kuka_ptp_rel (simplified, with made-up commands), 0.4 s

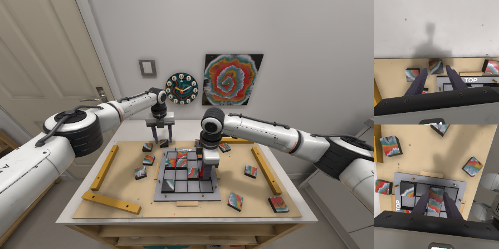R joints 74 24 -80 96 76 -95 -20, 449 -75 897, 0 0 -100, -100 0 0, 45. L joints 86 3 -100 30 97 -82 -146, 634 126 888, 0 1 -100, 14 -99 -1, 62. Torso joints 388. Base. Head 0 38. Camera 157 0 1369, 79 0 -61, 0 -100 0

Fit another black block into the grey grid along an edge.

R: PTP_REL {A1 -0.82, A2 -0.03, A3 -0.46, A4 -0.34, A5 -0.82, A6 0.78, A7 -0.24}
R: GRIP(37.0)
L: PTP_REL {A1 -1.02, A2 -1.04, A3 0.14, A4 -2.26, A5 -0.30, A6 0.53, A7 -1.14}
